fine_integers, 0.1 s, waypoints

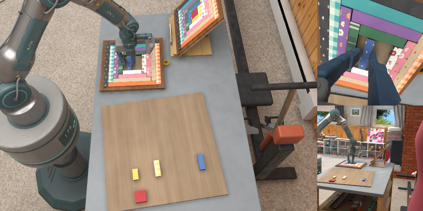R 373 365 28, -4 -1 -100, 98 21 -4, 25. Base. Camera 693 -458 1163, -12 47 -88, 98 18 -4
37345,36505,2848,-19574,-24272,481,2519,0,0,0

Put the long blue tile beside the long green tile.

35589,36125,2958,-19588,-24190,612,2520,23,29,0
